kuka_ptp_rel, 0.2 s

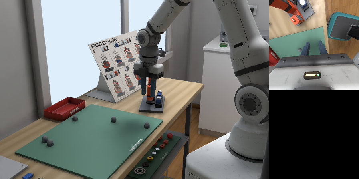R joints -2 22 116 0 42 -103, 519 17 130, -1 0 -100, -97 -26 1, 32. Torso joints 475. Base. Camera -359 812 600, 72 -59 -36, -64 -77 0

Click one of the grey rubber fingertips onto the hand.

PTP_REL {A1 -3.00, A2 1.37, A3 4.57, A4 -0.08, A5 -5.91, A6 5.91}
